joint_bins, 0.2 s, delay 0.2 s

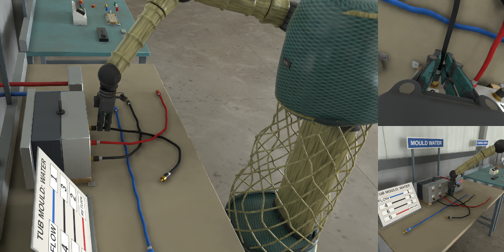R joints 102 12 39 70 -60 -48 43, 920 -78 68, 10 0 -100, 0 100 0, 12. Torso joints 768. Camera 1036 1191 925, -30 -78 -54, -95 28 12

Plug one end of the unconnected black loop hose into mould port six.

126 127 128 123 129 127 127 0 128
